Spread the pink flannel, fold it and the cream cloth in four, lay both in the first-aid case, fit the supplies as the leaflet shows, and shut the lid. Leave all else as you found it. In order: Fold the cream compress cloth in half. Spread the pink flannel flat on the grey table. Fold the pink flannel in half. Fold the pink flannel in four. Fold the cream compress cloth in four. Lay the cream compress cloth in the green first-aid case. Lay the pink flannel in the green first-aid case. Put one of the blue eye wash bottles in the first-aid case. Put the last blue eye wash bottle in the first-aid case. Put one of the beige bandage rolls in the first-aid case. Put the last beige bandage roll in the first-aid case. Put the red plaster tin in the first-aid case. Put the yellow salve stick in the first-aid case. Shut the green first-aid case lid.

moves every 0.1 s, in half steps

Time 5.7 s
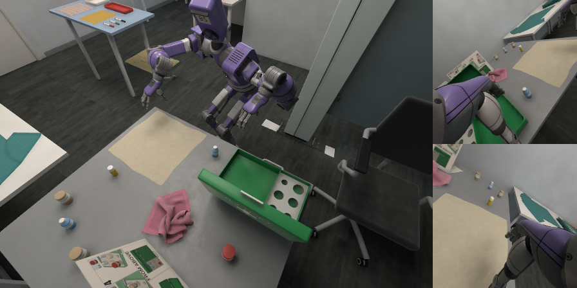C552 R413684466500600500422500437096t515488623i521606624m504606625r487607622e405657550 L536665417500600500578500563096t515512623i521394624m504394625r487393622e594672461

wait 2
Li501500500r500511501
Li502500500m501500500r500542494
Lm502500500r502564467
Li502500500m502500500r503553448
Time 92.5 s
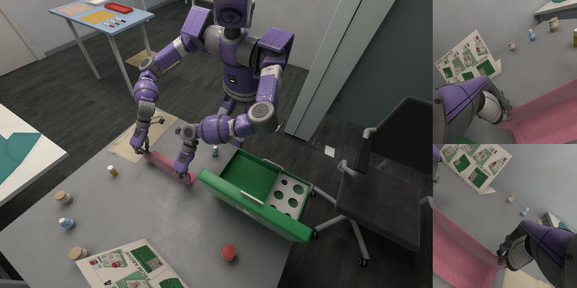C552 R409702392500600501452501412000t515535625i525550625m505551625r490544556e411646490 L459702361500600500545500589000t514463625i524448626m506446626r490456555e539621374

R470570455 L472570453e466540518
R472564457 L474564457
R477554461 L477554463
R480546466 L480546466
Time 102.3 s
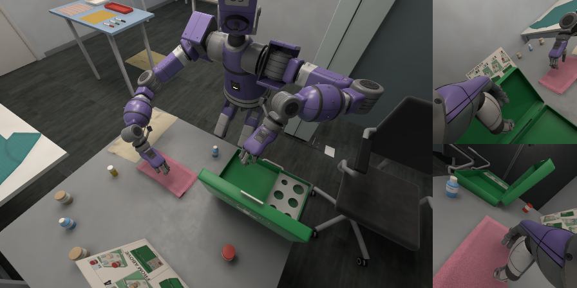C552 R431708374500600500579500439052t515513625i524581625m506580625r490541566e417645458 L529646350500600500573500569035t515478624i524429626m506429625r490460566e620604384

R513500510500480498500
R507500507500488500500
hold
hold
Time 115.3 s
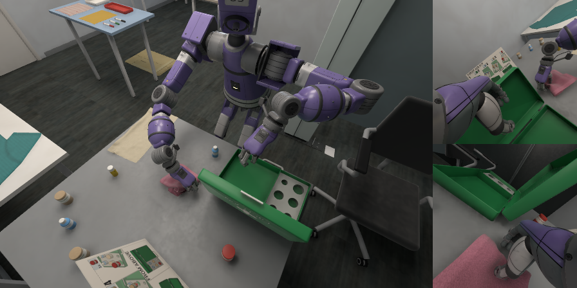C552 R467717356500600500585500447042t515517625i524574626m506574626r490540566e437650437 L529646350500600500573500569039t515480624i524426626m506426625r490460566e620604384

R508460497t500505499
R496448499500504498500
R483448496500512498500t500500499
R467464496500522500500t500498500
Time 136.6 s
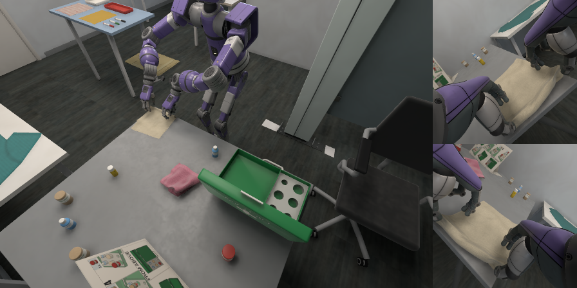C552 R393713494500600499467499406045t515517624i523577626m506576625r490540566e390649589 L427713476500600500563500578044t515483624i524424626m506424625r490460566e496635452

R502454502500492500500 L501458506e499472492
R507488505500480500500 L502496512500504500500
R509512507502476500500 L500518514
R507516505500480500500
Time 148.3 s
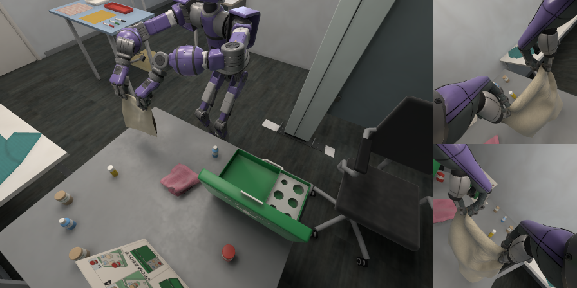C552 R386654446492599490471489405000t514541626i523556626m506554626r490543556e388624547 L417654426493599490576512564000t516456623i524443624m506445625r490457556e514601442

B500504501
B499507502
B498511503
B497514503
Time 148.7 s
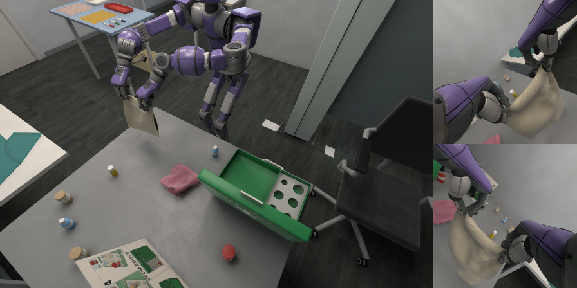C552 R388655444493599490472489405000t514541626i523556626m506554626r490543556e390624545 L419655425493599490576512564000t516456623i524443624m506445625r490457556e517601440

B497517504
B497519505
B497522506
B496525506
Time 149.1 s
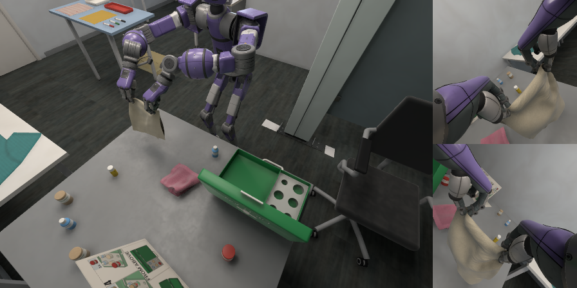C552 R398655438493599490473489404000t514541626i523556626m506554626r490543556e397624539 L428655419493599490575512565000t516456623i524443624m506445625r490457556e526601436

B495528506
B495530507
B495531508
B495533509
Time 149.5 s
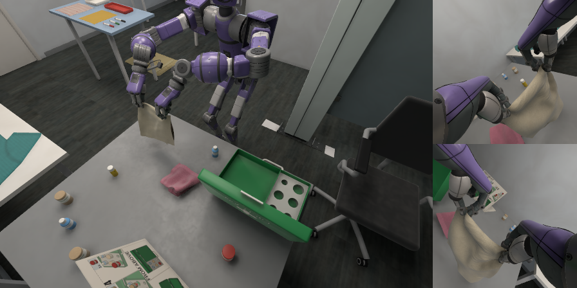C552 R412654429493599490475489404000t514541626i523556626m506554626r490543556e409624530 L443654411493599490573512567000t516456623i524443624m506445625r490457556e540601430

B494535509
B494536509
B494537509
B494539509
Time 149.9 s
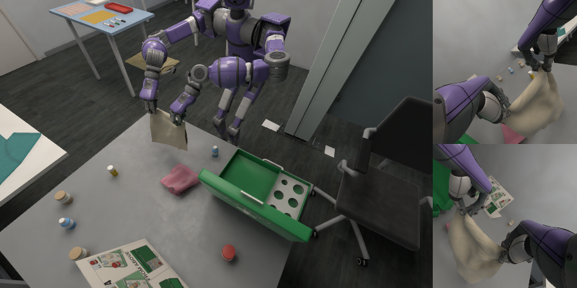C552 R427654420493599490478489403000t514541626i523556626m506554626r490543556e423624519 L458654402493599490572512569000t516456623i524443624m506445625r490457556e557601423

B493540510
B493540510
B493540510
B493540510
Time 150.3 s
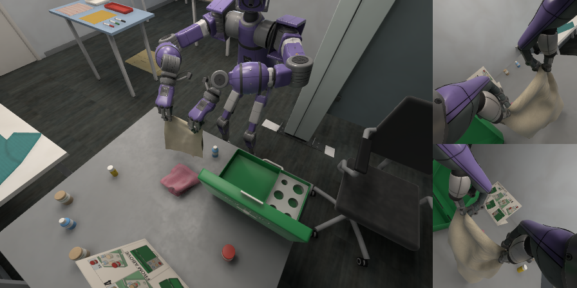C552 R448654407493599490481489403000t514541626i523556626m506554626r490543556e440624508 L480654391493599490569512571000t516456623i524443624m506445625r490457556e576601416

B494539510
B494538509
B494538509
B494537509
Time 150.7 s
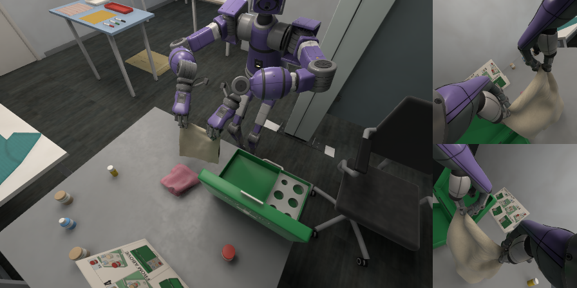C552 R467655397494599490484489402000t514541626i523556626m506554626r490543556e456624497 L499655381494599490567512573000t516456623i524443624m506445625r490457556e594601409

B494534509
B494532508
B495531507
B495530507
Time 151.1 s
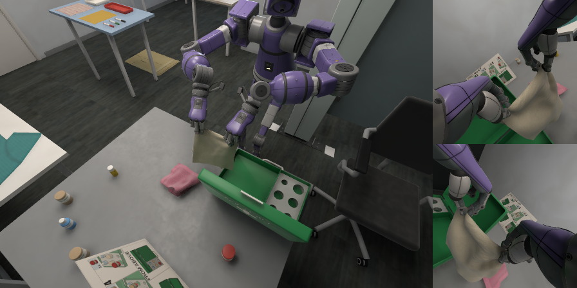C552 R481654390494599489486489402000t514541626i523556626m506554626r490543556e469624489 L514654375494599489566512574000t516456623i524443624m506445625r490457556e610601404

B496527507
B496524506
B496522505
B497519505
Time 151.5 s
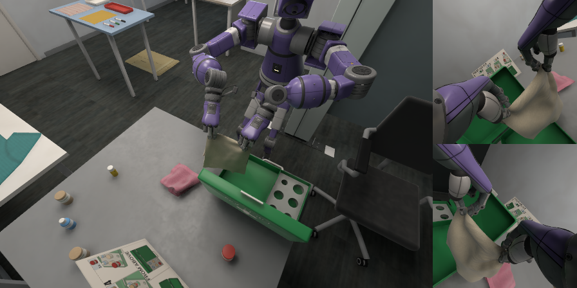C552 R495655383494599489488489401000t514541626i523556626m506554626r490543556e480624483 L528655369494599489564512576000t516456623i524443624m506445625r490457556e623601400

B498516504
B498512503
B498509502
B499506502
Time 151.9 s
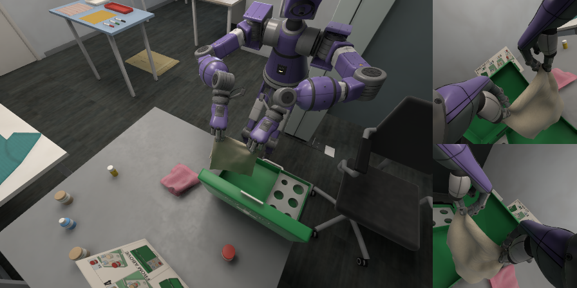C552 R502655380494599489489489401000t514541626i523556626m506554626r490543556e486624479 L535655366494599489564512576000t516456623i524443624m506445625r490457556e629601398

hold
hold
hold
hold
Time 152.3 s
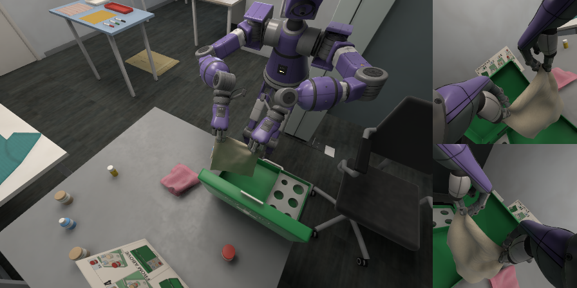C552 R503655379494599489489489401000t514541626i523556626m506554626r490543556e486624479 L536655365494599489563512576000t516456623i524443624m506445625r490457556e630601398

hold
hold
hold
hold
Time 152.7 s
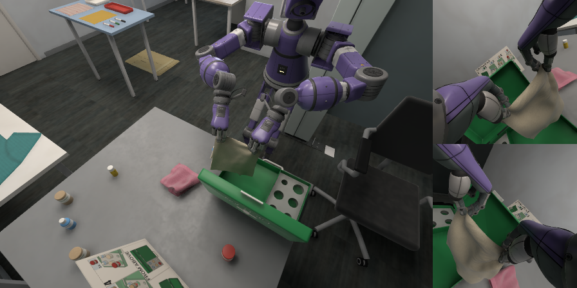C552 R503655379494599489489489401000t514541626i523556626m506554626r490543556e486624479 L536655365494599489563512576000t516456623i524443624m506445625r490457556e630601398

hold
hold
hold
R500500500 L500500500
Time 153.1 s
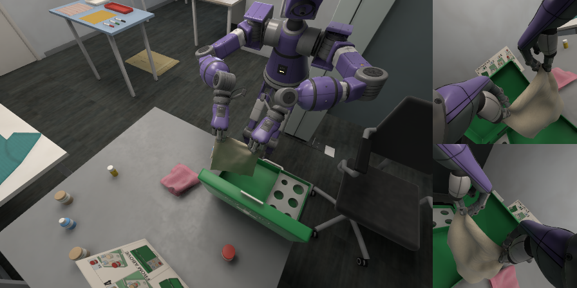C552 R503655379494599489489489401000t514541626i523556626m506554626r490543556e486624479 L536654366494599489563512576000t516456623i524443624m506445625r490457556e630601398

hold
hold
R503508490498502500500 L502508488498502500500
R509522473496504502500 L506522467496506501500
R514538454494506503500 L511538442494508503500
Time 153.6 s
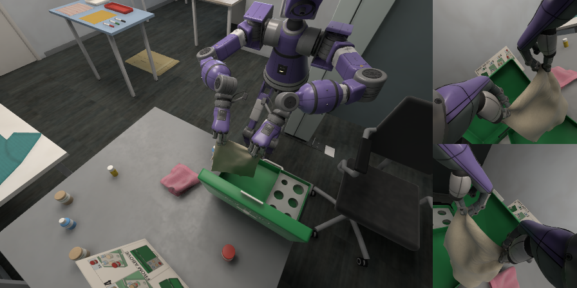C552 R504658375493599488487487402000t514541626i523556626m506554626r490543556e488625477 L537657361494599488565513574000t516456623i524443624m506445625r490457556e630603398

R518548437492508503500 L513550424493512505500
R521556429491510505500 L513556414491514505500
R521558429491510505500 L515556413490514503500
R525560446492510503500 L520560433492512503500e492530501
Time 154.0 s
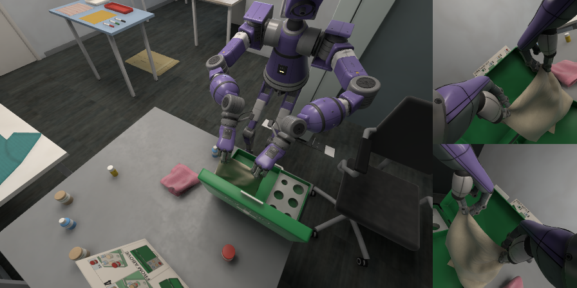C552 R509669361490598483481481404000t514541626i523556626m506554626r490543556e500630467 L540669343490598483572519567000t516456623i524443624m506445625r490457556e630611398

R535566471494508501500 L529568458494512501500e502530502
R539568509500506500500 L536568499500508498500e523528503
R542566545506502497500 L541566539506502497500e539524503
R540570563509500495500 L540570561509500495500
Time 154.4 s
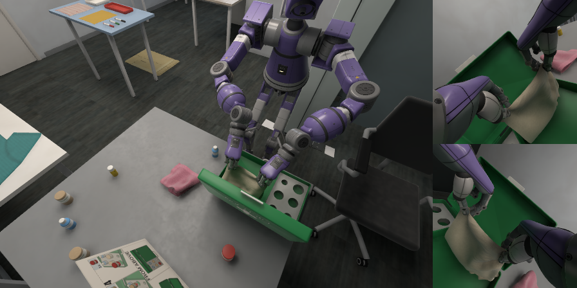C552 R517684365490598485478483404000t514541626i523556626m506554626r490543556e505637467 L548684345490598485575517564000t516456623i524443624m506445625r490457556e634616399

R536574562511500493500 L536572560511500493500
R533580556513500490500e493538527 L535580556513500492500
R533580552513500490500e497534523 L535582554513500492500
R533580552513500492500e503536522 L535582552513500492500
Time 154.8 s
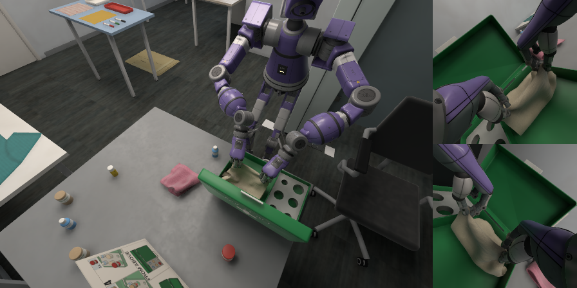C552 R524698375496600492477491403000t514541626i523556626m506554626r490543556e503645473 L554699356495600492576509565000t516456623i524443624m506445625r490457556e640623400

R533582554513500492500e507538523 L533582554513500492500
R530570549511500493500e507532521 L530570547511500493500
R525558541511500495500 L527558541511500493500
R520544534509500495500 L522544533509500495500
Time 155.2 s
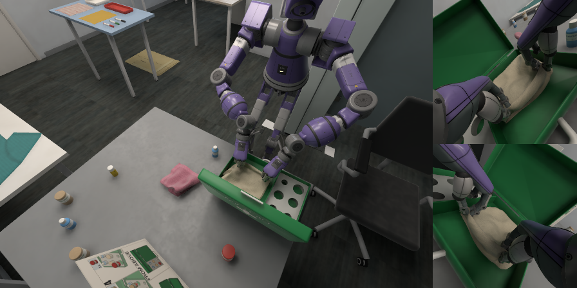C552 R531715387501600502476502403000t514541626i523556626m506554626r490543556e505653477 L562715368501600502576498565000t516456623i524443624m506445625r490457556e642629402

R518538530509500495500 L520538530509500495500
R513526523507500495500 L513524521507500495500
L505510509
hold
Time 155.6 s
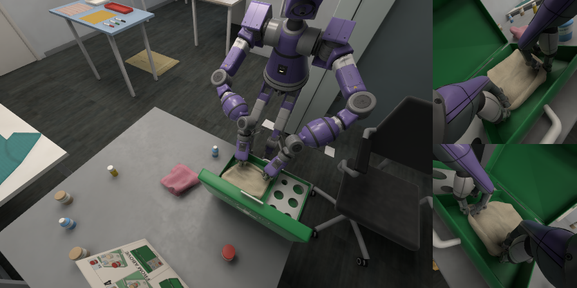C552 R534719391504600506477507403000t514541626i523556626m506554626r490543556e505655479 L564719372504600506576493565000t516456623i524443624m506445625r490457556e643631402

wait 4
Rt503523492i499491497 Lt501488495
Rt502513495i500496498m500495497r500499503 Lt500495497i499501499m500502498r500501503
Rt501497498i500504499m500506499r500499505 Lt499508500i500495500m500494500r500501505
Rt501487499i500509500m500512500r500496508 Lt499516501i500491501m500489501r500502509
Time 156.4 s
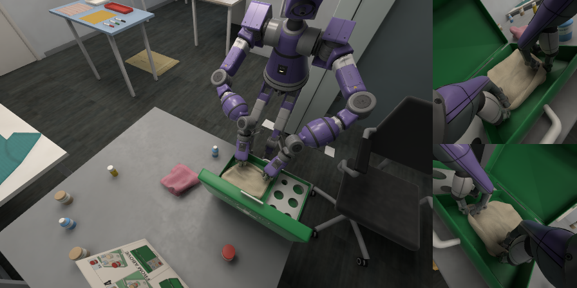C552 R534719391504600506476507403001t515540625i524557625m506555625r490542558e505655479 L564719372504600506576493565000t516456622i523442624m506444624r490458558e643631402

Rt500485499i500510500m500512500r500498507 Lt499518502i500491501m500488501r500502507
Rr500499505 Lt500512502m500493501r500501505
Rt500495500i500503500m500503500r500500503
Lt500501500r500500501
Rt500501500r500500501
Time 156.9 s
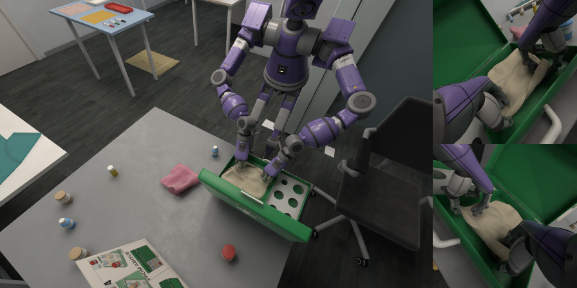C552 R534719391504600506477507403024t515527624i524567625m506567625r490540566e505655479 L564719372504600506576493565025t515473624i523433625m506433625r490460566e643631402

hold
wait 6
R500496500 L500498500
R500482500 L500482500
R500464500 L500464500
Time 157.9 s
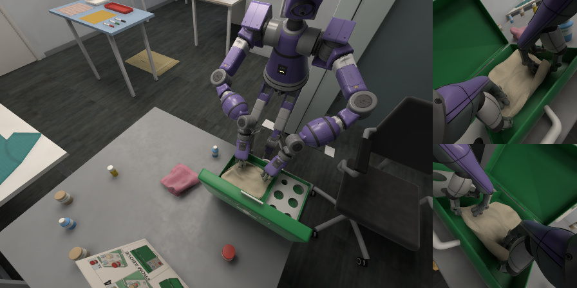C552 R534717391504600506477507403024t515527624i524567625m506567625r490540566e505655479 L564717372504600506576494565025t515473624i523433625m506433625r490460566e643630402

R498448500 L500448500e513466494
R498442500 L500444502
R500450500 L500450500
R502466500 L500464500
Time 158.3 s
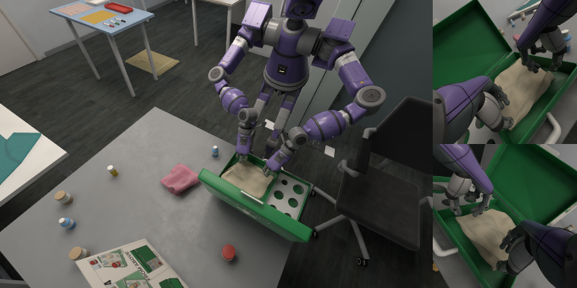C552 R534706391504600506477507403024t515527624i524567625m506567625r490540566e502651479 L564706372504600506576494565025t515473624i523433625m506433625r490460566e646624401

R500480498 L502480498
L500494500
hold
hold
R484494514500492500500t500496500i500503500m500503500e477488511 L521488505
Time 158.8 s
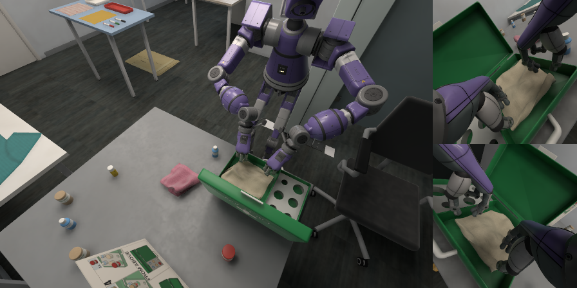C552 R534704391504600506477507403024t515527624i524567625m506567625r490540566e501650479 L564704372504600506576493565025t515473624i523433625m506433625r490460566e647622401

R467486528500482502500t500491500i500509500m500509500 L546476510
R450478539502474502500t500486500i500514500m500514500 L571464517498502502500i500501500
R443474545502470500500t500487500i500512500m500512500 L583456522496502502500
R438472548502466500500 L594452522
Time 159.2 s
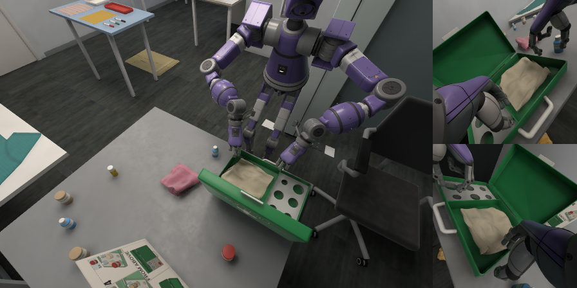C552 R522699400502600507497507400052t515514625i524580625m506581626r490540566e491645487 L580696376502600504576496565024t515473624i523434625m506433625r490460566e663618406

R438472550502466502500i500503500m500503500 L594450522498500500500
R438472548502468502500 L596450522498502500500
R438472550502466502500 L598450524498502502500
R438474550504466501500 L598450524
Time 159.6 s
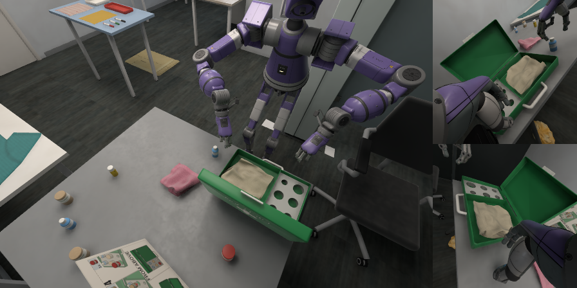C552 R509693411498600508522509403056t515511625i524582625m506582626r490540566e481639499 L601685380501600502577498564024t515473624i523434625m506433625r490460566e683612418

R439474546504468501500 L596450522498502502500
R450478537502474500500e476470535 L594452522
R463484529502480500500 L589454521
R480492517 L571464517500500500500
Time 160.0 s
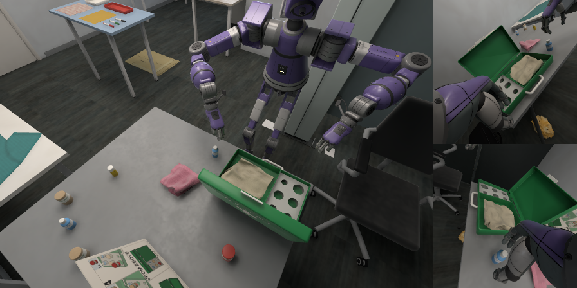C552 R500689418496600509537510408056t515511625i524582625m506582626r490540566e476633507 L619676385500600500577500563024t515473624i523434625m506433625r490460566e699609438

L548476510e529504551
L525488505500500500500
L508496501
hold
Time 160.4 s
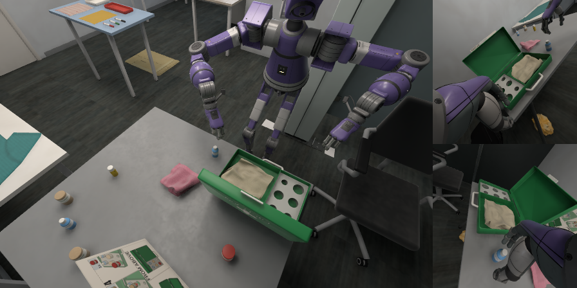C552 R499689419496599510538510408056t515511625i524582625m506582626r490540566e475633508 L625672386500600500577500563024t515473624i523434625m506433625r490460566e702610445

hold
hold
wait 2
B503499501
B512498503
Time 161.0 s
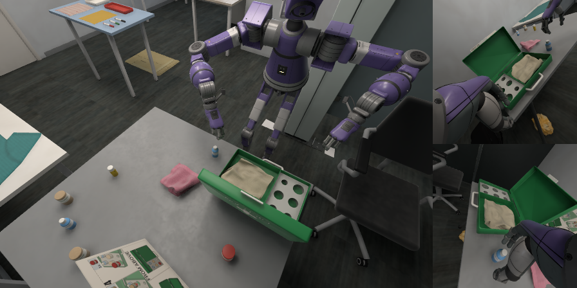C552 R499689418496599510538510408056t515511625i524582625m506582626r490540566e475633507 L625672386500600500577500564024t515473624i523434625m506433625r490460566e702610445

B526495507
B540493510
B550491513
B557490515
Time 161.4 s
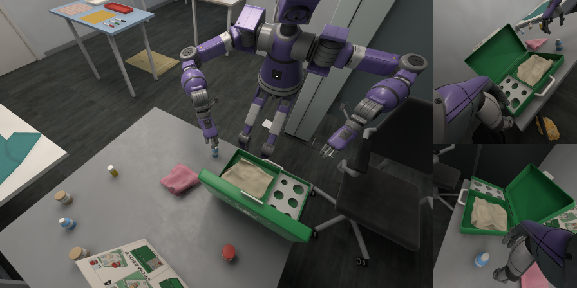C552 R490689401496599509541510410056t515511625i524582625m506582626r490540566e465633492 L617672373500600500575500566024t515473624i523434625m506433625r490460566e694610436

B560489516
B561489517
B557490516
B551491513
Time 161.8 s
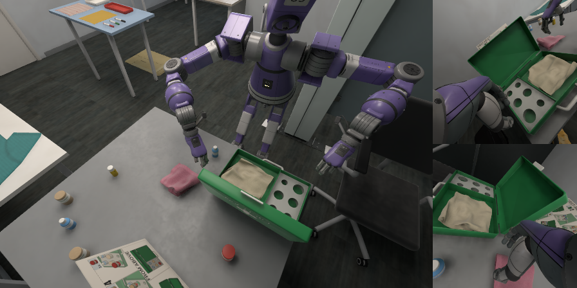C552 R479690376495599510546511412056t515511625i524582625m506582626r490540566e450633466 L607673354500600500572500570024t515473624i523434625m506433625r490460566e681610421

B542492511
B530494508
B516497505
hold
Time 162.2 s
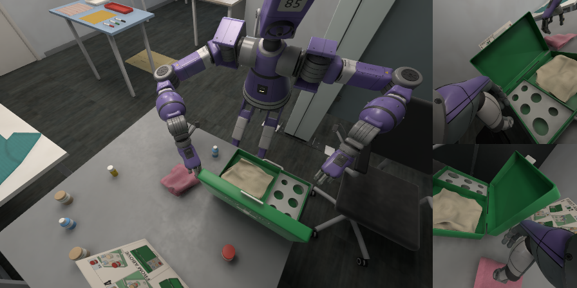C552 R474690364495599510548511413056t515511625i524582625m506582626r490540566e441633451 L603673345500600500570500571024t515473624i523434625m506433625r490460566e674610412

hold
hold
hold
hold
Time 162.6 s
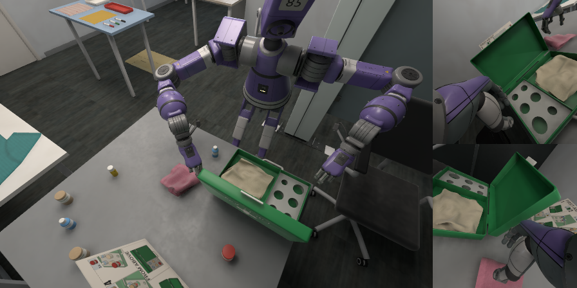C552 R475689365495599509547510413056t515511625i524582625m506582626r490540566e442633451 L603672346500600500570500571024t515473624i523434625m506433625r490460566e674610413

hold
hold
R494510497500492500500
R485524492500484500500
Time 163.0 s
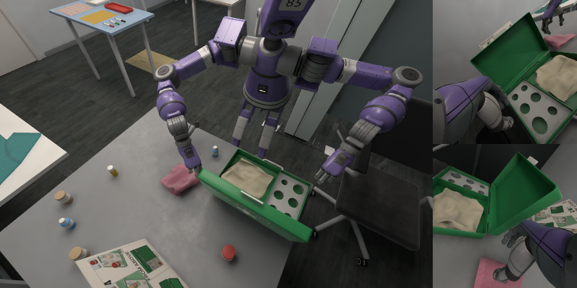C552 R474690365495599509549510414056t515511625i524582625m506582626r490540566e442633451 L603672346500600500570500571024t515473624i523434625m506433625r490460566e674610412

R478536487502476502500
R474540485502472502500
R474544485502468502500
R472544483500468502500
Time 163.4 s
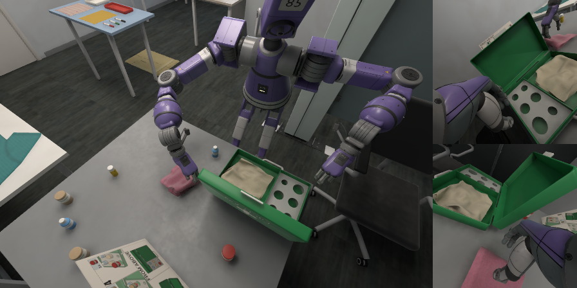C552 R468700362492599509568512428056t515511625i524582625m506582626r490540566e445636446 L603672346500600500570500571024t515473624i523434625m506433625r490460566e674610412

R472542483500470502500
R472542485500470502500
R478536489500474502500
R485524492500482502500
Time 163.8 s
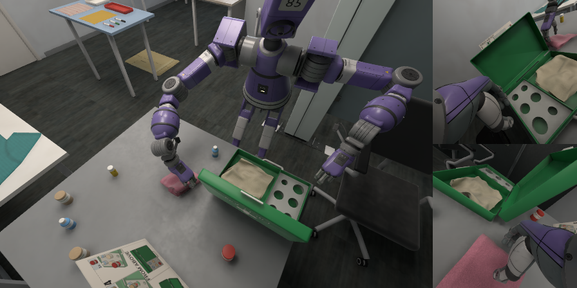C552 R463708359489599508581513443056t515511625i524582625m506582626r490540566e451640438 L603672346500600500570500571024t515473624i523434625m506433625r490460566e674610412

R491512495
R498504498500498502500
hold
hold
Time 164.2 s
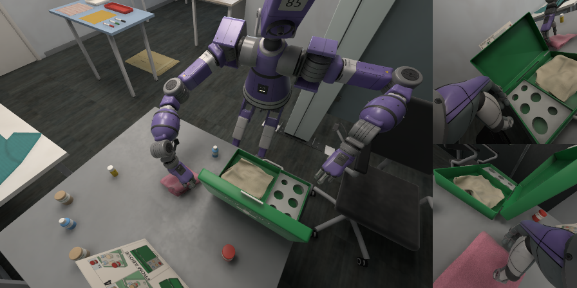C552 R462709358488599508582514444056t515511625i524582625m506582626r490540566e453640436 L603672346500600500570500571024t515473624i523434625m506433625r490460566e674610412

R498500500500500500500
hold
hold
hold
R509514493
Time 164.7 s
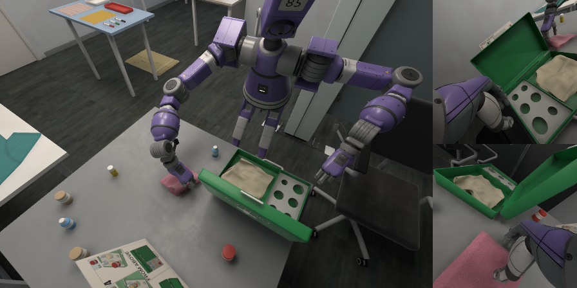C552 R462709358488599508582514444056t515511625i524582625m506582626r490540566e453640436 L603672346500600500570500571024t515473624i523434625m506433625r490460566e674610412

R518530486
R524542483502500500500
R524542483
R516534486
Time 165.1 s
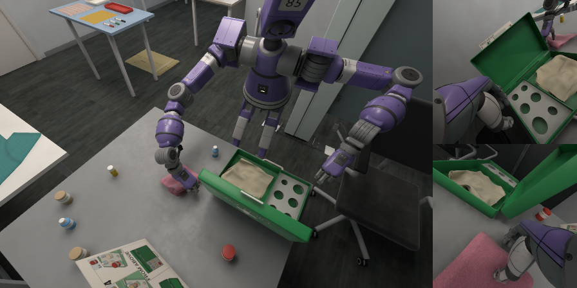C552 R466717355489599509582514445056t515511625i524582625m506582626r490540566e459644431 L603672346500600500570500571024t515473624i523434625m506433625r490460566e674610412

R509524493500500500500
R504514498
hold
Rt500502500
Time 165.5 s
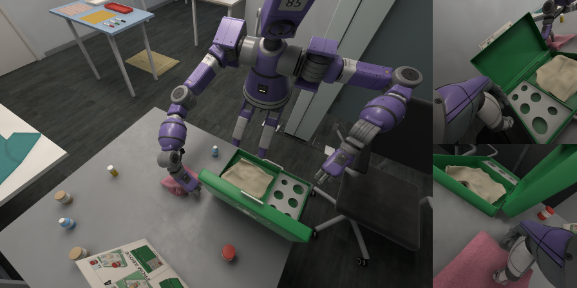C552 R468720354489599509582514445058t515509624i524582625m506582626r490540566e461645429 L603672346500600500570500571024t515473624i523434625m506433625r490460566e674610412

Rt500503500
hold
Rt500504500
hold
Rt500504500
Rt500504500
Rt499505500
Ri500497500m500497500
Rt500506500i500495500m500495500
Ri500495500m500495500
Ri500495500m500495500
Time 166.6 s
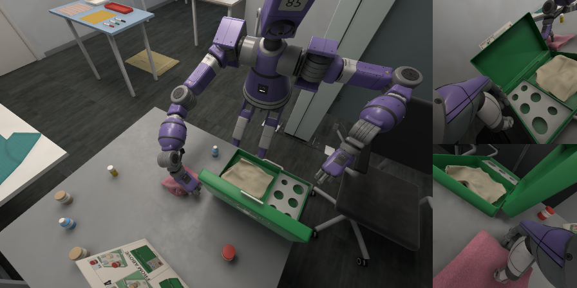C552 R467720354488599509582515445051t515512625i524578625m506578626r490540566e461645429 L603672346500600500570500571024t515473624i523434625m506433625r490460566e674610412

Rt500505500i500495500m500495500
Ri500495500m500495500
Rt500505500i500495500m500495500
Rt500505500i500495500m500495500
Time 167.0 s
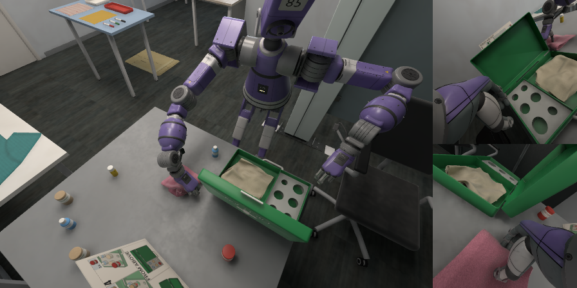C552 R467720354488599509582515445044t515513625i524572625m506572626r490540566e461645429 L603672346500600500570500571024t515473624i523434625m506433625r490460566e674610412

Rt500506500i500495500m500495500
Ri500495500m500495500
Rt500506500i500495500m500495500
R500504502t500507500i500495500m500495500
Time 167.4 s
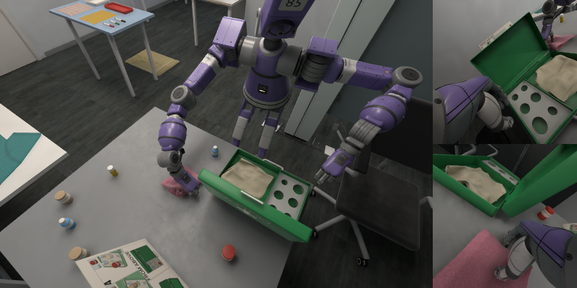C552 R467719354488599509582515445036t515515625i524566625m506566626r490540566e461645429 L603672346500600500570500571024t515473624i523434625m506433625r490460566e674610412

Rt500507500i500495500m500494500
Rt500508500i500495500m500494500
Rt500509500i500495500m500494500
Rt500504499i500495500m500494500
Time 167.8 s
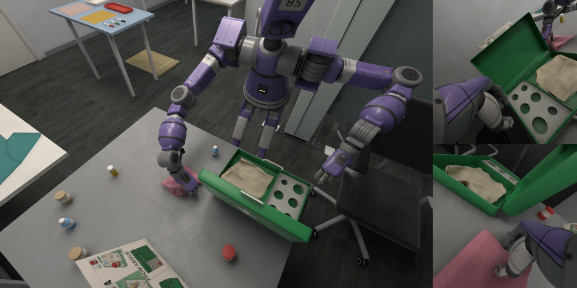C552 R467719354488599509582515444026t514519625i524560626m506559626r490540566e461645429 L603672346500600500570500571024t515473624i523434625m506433625r490460566e674610412

Ri500494500m500494500
Ri500494500m500494499
Ri500494499m500494499
Ri500494500m500494500
